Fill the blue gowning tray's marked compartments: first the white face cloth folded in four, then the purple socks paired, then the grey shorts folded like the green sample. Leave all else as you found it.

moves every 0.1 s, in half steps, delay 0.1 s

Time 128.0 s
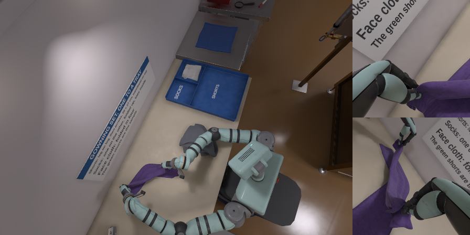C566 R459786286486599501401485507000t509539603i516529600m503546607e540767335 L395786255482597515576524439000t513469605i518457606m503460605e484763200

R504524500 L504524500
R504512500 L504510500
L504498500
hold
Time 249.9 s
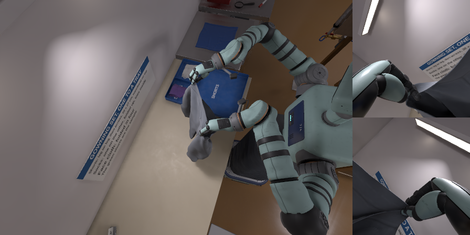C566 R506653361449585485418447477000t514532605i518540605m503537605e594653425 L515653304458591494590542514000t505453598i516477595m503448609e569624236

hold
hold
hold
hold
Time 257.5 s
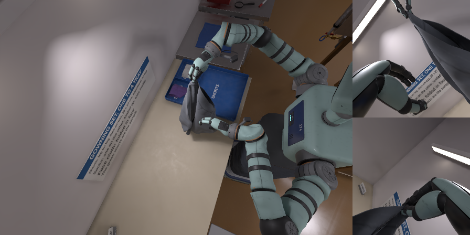C566 R506641355460586469432450446000t514532605i518540605m503537605e589653418 L519675317447582523575558467041t513487605i518434605m504434605e562643223

L522476454505518506500t500503500i500498500m500497500
L522478449503522507500t500503500i500497500
L519482448505524506500m500498500
L511490450508520503500t500502500i500497500m500498500
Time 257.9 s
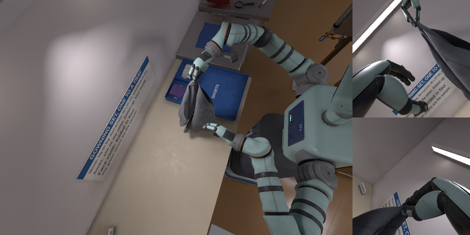C566 R506641355460586469432450446000t514532605i518540605m503537605e589653418 L523670308447578534566563458047t513490605i518431605m504431605e575648207

L504498454513516498500t500502500m500498500
L498504454517514494500t500502500i500498500m500498500
L496512455521510492500t500502500i500498500m500498500
L496520455521508492500t500502500m500498500
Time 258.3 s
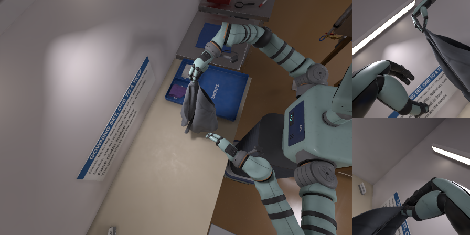C566 R506641355460586469432450446000t514532605i518540605m503537605e588653418 L523671297453574548562566458051t513493605i518428605m504429605e589653197

L494526456520508490500t500502500i500498500m500498500
L495528462520508490500
L495532467516506492500
L497530470513506494500t500502500i500499500m500499500
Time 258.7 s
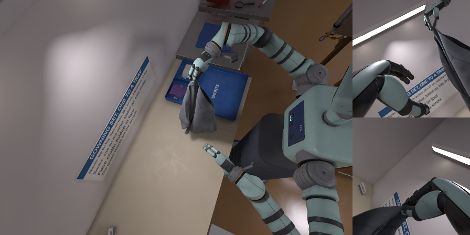C566 R506641355460586469432450446000t514532605i518540605m503537605e588653418 L522677288461569562564568465055t513494605i518426605m504427605e597656193

L497526479511504495500m500499500
L499522485507502497500t500501500
L499518485505502497500e501516493
L500516487505504497500e502526495
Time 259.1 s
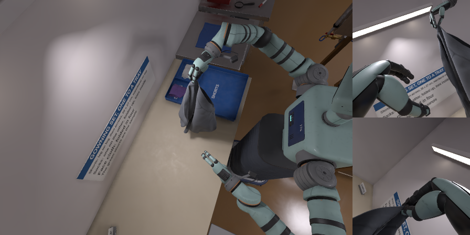C566 R506641355460587469432450446000t514532605i518540605m503537605e588653418 L521683283466566567566568468057t513496605i518426605m504426605e599658192

L503512492505502497500e502524495
L505508497e497516499
L505502502499500498500
hold
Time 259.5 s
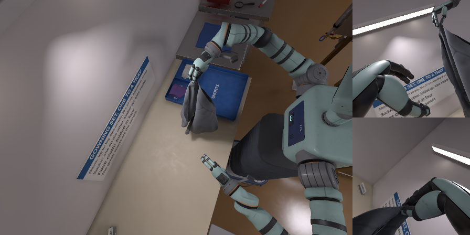C566 R506641355460587469432450446000t514532605i518540605m503537605e588653418 L521686282467564570567568469057t513496605i518426605m504426605e599662191

hold
hold
hold
hold
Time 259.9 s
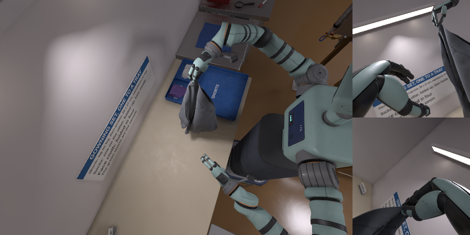C566 R506641355460587469432450446000t514532605i518540605m503537605e588653418 L521686282468564569567567469057t513496605i518426605m504426605e599662191

L507494501
hold
L506494504
Ri495472481
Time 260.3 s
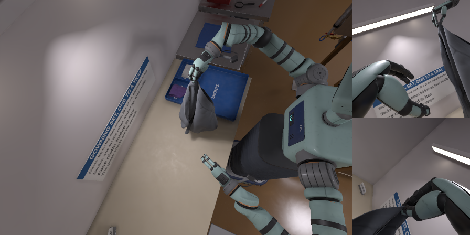C566 R506641355460587469432450446000t514532605i518540605m503537605e588653418 L521686282468564569567567469057t513496605i518426605m504426605e599662191

L504496503
hold
hold
hold
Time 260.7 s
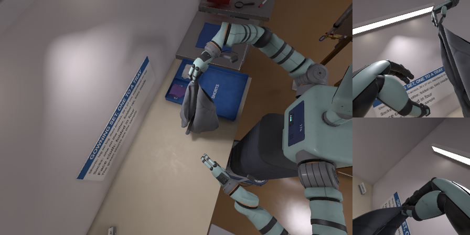C566 R506641355460587469432450446000t514532605i518540605m503537605e588653418 L521686282468564569567567469057t513496605i518426605m504426605e599662191

hold
hold
hold
hold
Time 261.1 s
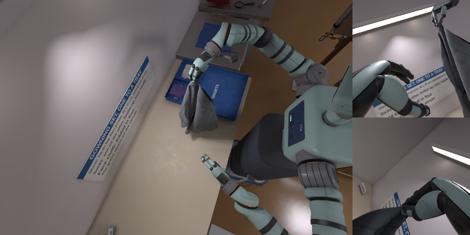C566 R506641355460587469432450446000t514532605i518540605m503537605e588653418 L521686282468564569567567469057t513496605i518426605m504426605e599662191

hold
hold
hold
hold
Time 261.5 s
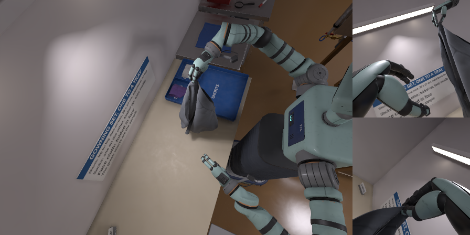C566 R506641355460587469432450446000t514532605i518540605m503537605e588653418 L521686282468564569567567469057t513496605i518426605m504426605e599662191

hold
hold
hold
hold
hold
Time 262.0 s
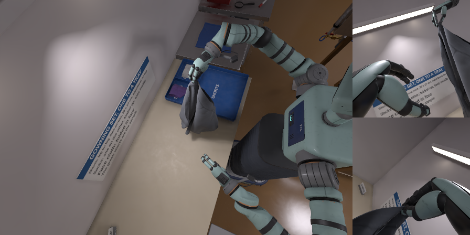C566 R506641355460587469432450446000t514532605i518540605m503537605e588653418 L521686282468564569567567469057t513496605i518426605m504426605e599662191

hold
hold
hold
hold
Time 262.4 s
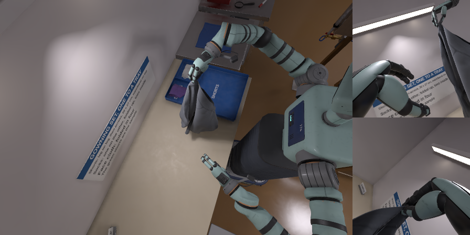C566 R506641355460587469432450446000t514532605i518540605m503537605e588653418 L521686282468564569567567469057t513496605i518426605m504426605e599662191

hold
hold
hold
R504494503500504500500
R504492503500508500500
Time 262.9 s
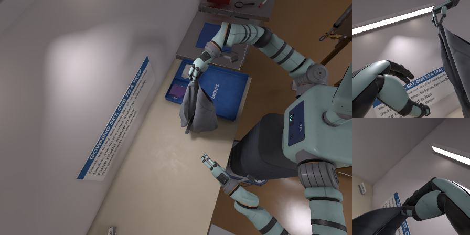C566 R506641355460587469432450447000t514532605i518540605m503537605e589653418 L521686282468564569567567469057t513496605i518426605m504426605e599662191

R504492500500510500500
R504492500500514500500
R504490503498516501500
R504488503499518503500
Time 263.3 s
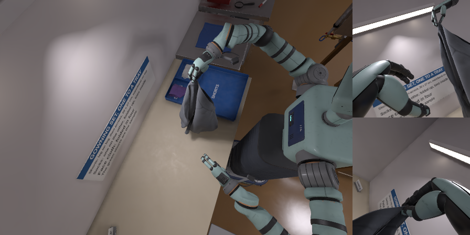C566 R505640355458587473427450453000t514532605i518540605m503537605e590650418 L521686282468564569567567469057t513496605i518426605m504426605e599662191

R503490501501518502500
R503490501500518500500
R504488500500520500500
R504488500500520500500
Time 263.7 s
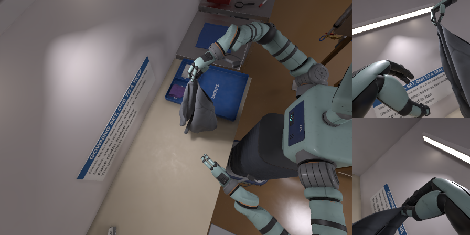C566 R505638355454586479422449464000t514532605i518540605m503537605e591646417 L521686282468564569567567469057t513496605i518426605m504426605e599662191

R503490501500518500500
R503490501501518502500e506478490
R503490501499520503500
R503488501498520501500
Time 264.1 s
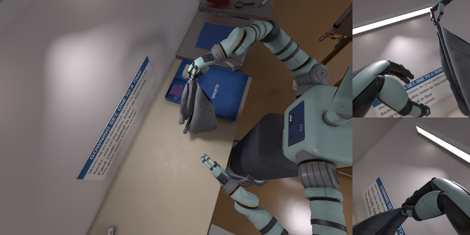C566 R504637355450586487418449476000t514532605i518540605m503537605e592642415 L521686282468564569567567469057t513496605i518426605m504426605e599661191

R503490501500518500500
R503490501501518502500
R503490501501520502500
R503490501500520500500
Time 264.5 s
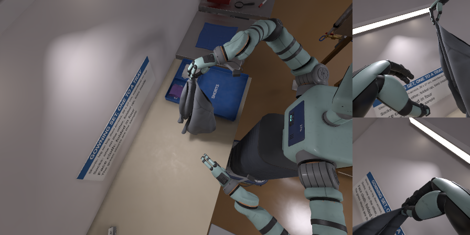C566 R504636355448585494415448488000t514532605i518540605m503537605e592638412 L521686282468564569567567469057t513496605i518426605m504426605e599661191

R504488500500518500500
R504490500498518501500
R503490501499520503500
R501490502501520502500
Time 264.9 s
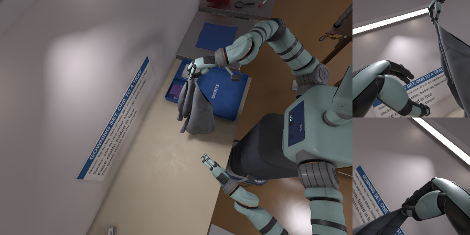C566 R504634355448585501415448501000t514532605i518540605m503537605e592635408 L521686282468564569567567469057t513496605i518426605m504426605e599661191

R502490499500518500500
R503492501500516500500
R504490500501512502500
R505492502501508502500
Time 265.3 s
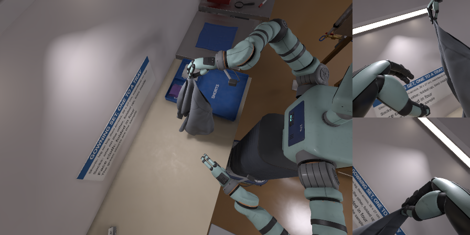C566 R503633355448585508416447512000t514532605i518540605m503537605e592632403 L521686282468564569567567469057t513496605i518426605m504426605e599661191

hold
R504494503498502501500
hold
hold
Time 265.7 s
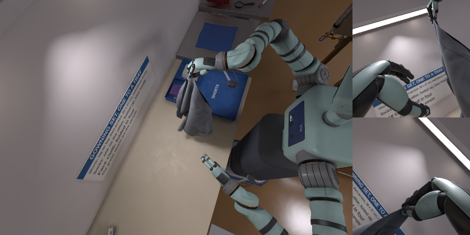C566 R503633355448585509416447514000t514532605i518540605m503537605e592632402 L521686282468564569567567469057t513496605i518426605m504426605e599661191

hold
hold
R506496504
hold
hold
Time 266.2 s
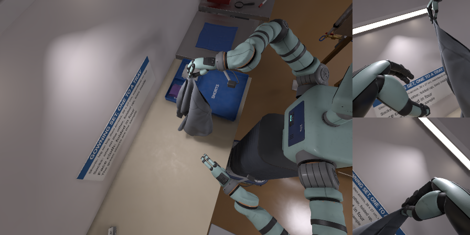C566 R503633355448585509416447514000t514532605i518540605m503537605e592632403 L521686282468564569567567469057t513496605i518426605m504426605e599661191

hold
R505496502
hold
L503494501499500503500
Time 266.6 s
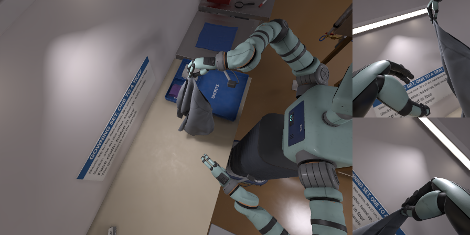C566 R503633355448585509416447514000t514532605i518540605m503537605e592632403 L521686282468564569567567469057t513496605i518426605m504426605e599661191

L498490501498500505500
L493486499495498507500
L487482500492494511500
L481480502489492514500
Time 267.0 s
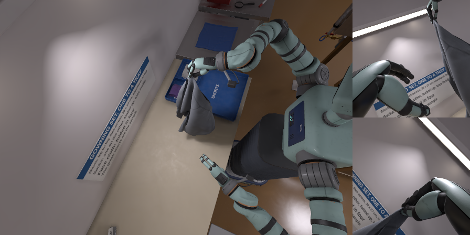C566 R503633355448585509416447514000t514532605i518540605m503537605e592632403 L518684281463565566564570468057t513496605i518426605m504426605e598660192

L476480505486492516500
L472480507484492517500
L472484511484492517500e469484513
L469490515481492516500e465490515
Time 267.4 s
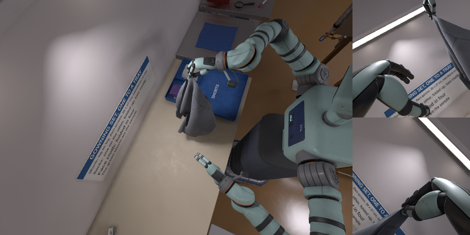C566 R503633355448585509416447514000t514532605i518540605m503537605e592632403 L511680282451567556557573463057t513496605i518426605m504426605e593655195

L469500519479492512500e459496516
L474506524477492507500e455504517
L480518528477494502500e454514516
L487528528475498499500e455528513
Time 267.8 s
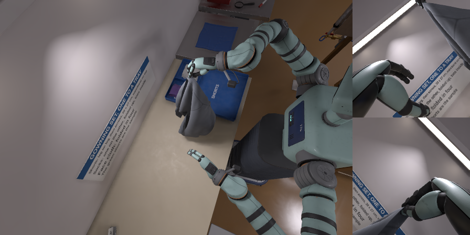C566 R503633355448585509416447514000t514532605i518540605m503537605e592632403 L504684287445572542555569453057t513496605i518426605m504426605e583656198

L495536527474502493500e457538512
L505542524478508486500e461550510
L517544521481512485500e470554506
L526542516483518484500e479558502
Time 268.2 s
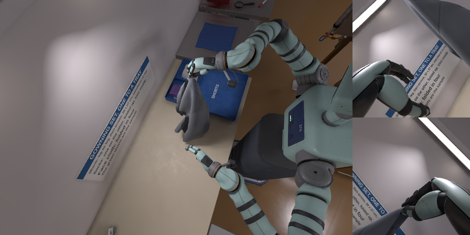C566 R503633355448585509416447514000t514532605i518540605m503537605e592632403 L504694292454583531558555440057t513496605i518426605m504426605e575666200

L532536511488522484500e488566497
L538528506492526484500e497570493
L540518500498528487500e505566493
L539508494502528490500e510562493
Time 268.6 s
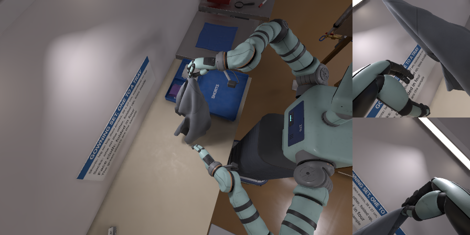C566 R503633355448585509416447514000t514532605i518540605m503537605e592632403 L512701292470590533551544426057t513496605i518426605m504426605e575680199

L538502491505526493500e517554489
L532496489510522497500e517546494
L527492487509518500500e519542493
L523492487507516501500
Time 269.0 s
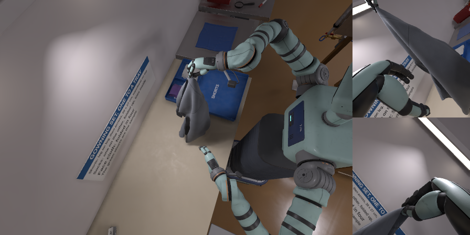C566 R503633355448585509416447514000t514532605i518540605m503537605e592632403 L519701290479588542539547421057t513496605i518426605m504426605e579691197

L516492492505512502500
L512494497504506500500
L506494499
hold
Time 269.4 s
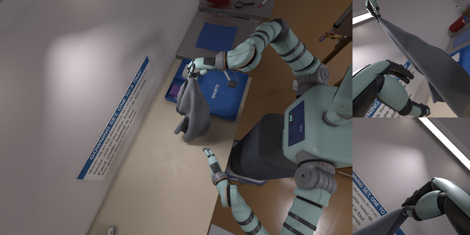C566 R503633355448585509416447514000t514532605i518540605m503537605e592632403 L521700288481587546534550420057t513496605i518426605m504426605e581693196

hold
hold
hold
hold
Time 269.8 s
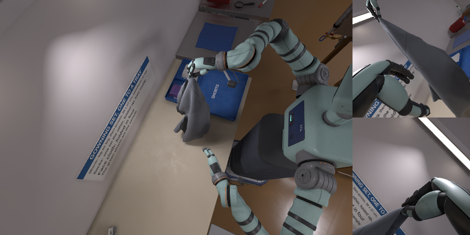C566 R503633355448585509416447514000t514532605i518541605m503537605e592632403 L521700288481587546534550420057t513496605i518426605m504426605e581693196

hold
hold
hold
hold
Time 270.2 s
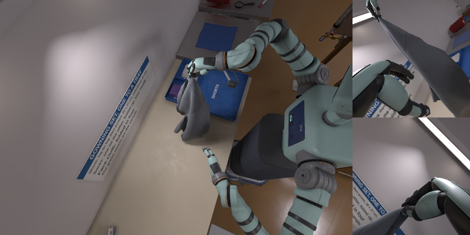C566 R503633355448585509416447514000t514532605i518541605m503537605e592632403 L521700288481587546534550420057t513496605i518426605m504426605e581693196

hold
hold
hold
hold
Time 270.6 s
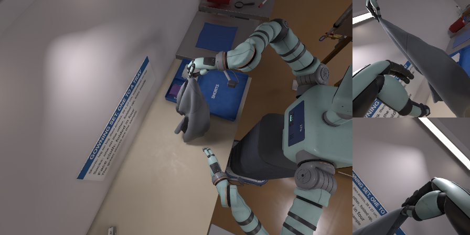C566 R503633355448585509416447514000t514532605i518541605m503537605e592632403 L521700288481587546534550420057t513496605i518426605m504426605e581693196

hold
hold
hold
hold
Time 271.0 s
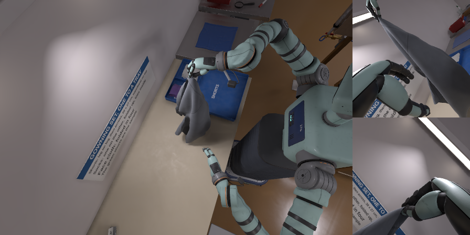C566 R503633355448585509416447514000t514532605i518541605m503537605e592632403 L521700288481587546534550420057t513496605i518426605m504426605e581693196

hold
hold
hold
hold
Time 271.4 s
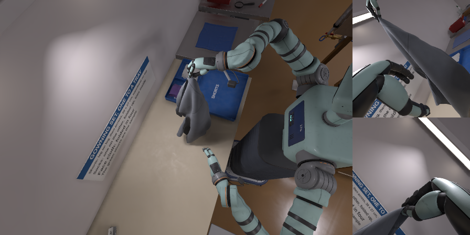C566 R503633355448585509416447514000t514532605i518541605m503537605e592632403 L521700288481587546534550420057t513496605i518426605m504426605e581693196

hold
hold
hold
hold
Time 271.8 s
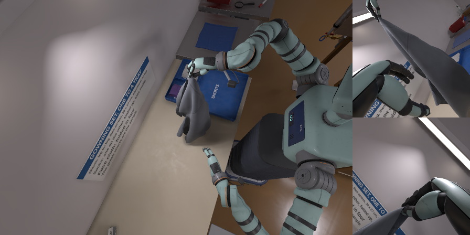C566 R503633355448585509416447514000t514532605i518541605m503537605e592632403 L521700288481587546534550420057t513496605i518426605m504426605e581693196

hold
hold
hold
hold
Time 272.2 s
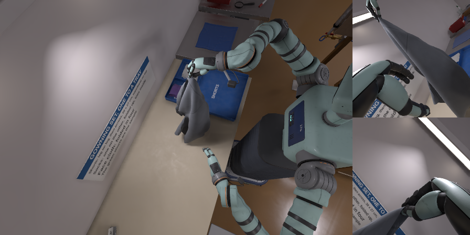C566 R503633355448585509416447514000t514532605i518541605m503537605e592632403 L521700288481587546534550420057t513496605i518426605m504426605e581693196

hold
hold
hold
hold
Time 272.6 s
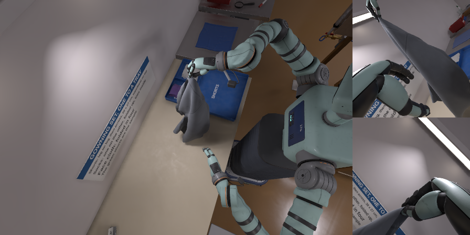C566 R503633355448585509416447514000t514532605i518541605m503537605e592632403 L521700288481587546534550420057t513496605i518426605m504426605e581693196

hold
hold
hold
hold
